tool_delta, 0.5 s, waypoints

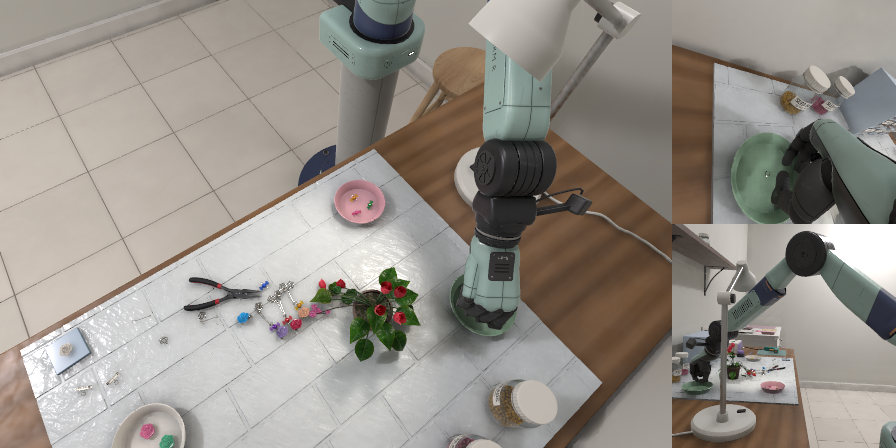R 255 580 176, 0 100 -1, -1 -1 -100, 0, tips 17 35 106, 18 58 108, 6 44 74, -10 40 66, -22 38 59. Camera 606, 3 88 48, 100 -4 0

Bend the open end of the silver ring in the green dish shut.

R506504521493500500499t500506500i501493499m500500500l500500500
